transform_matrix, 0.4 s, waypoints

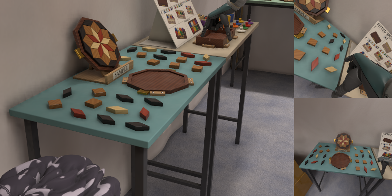R 515 -393 99, -1 0 -100, 99 -10 -1, 72, tips 15 -12 123, 15 106 124, 6 44 75, -10 40 66, -21 39 60. Base. Camera 157 1147 479, 36 -85 -39, -92 -40 1
matrix: 0.102 0.995 -0.006 0.515 0.995 -0.102 0.005 -0.393 0.004 -0.007 -1.000 0.099; gripper: 0.072; thumb: 0.015 -0.012 0.123; index: 0.015 0.106 0.124; middle: 0.006 0.044 0.075; ring: -0.010 0.040 0.066; little: -0.021 0.039 0.060
base: 0.000 0.000 0.000

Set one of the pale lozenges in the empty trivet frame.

matrix: 0.102 0.995 -0.006 0.515 0.995 -0.102 0.005 -0.394 0.004 -0.006 -1.000 0.047; index: 0.016 0.106 0.124; middle: 0.006 0.043 0.075
